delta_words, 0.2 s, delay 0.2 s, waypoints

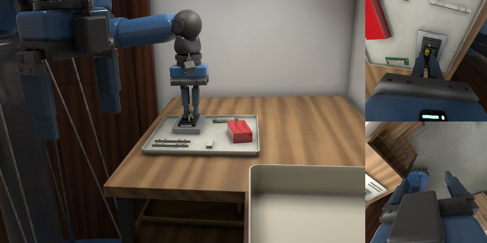R -131 122 410, 0 100 0, -51 0 -86, 94. L 8 276 916, 0 100 0, -98 0 18, 15. Base. Camera 331, -2 32 95, 100 6 0

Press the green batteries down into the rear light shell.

R left 1 L left 4 up 8 tipaway 0 close 15 B500500499
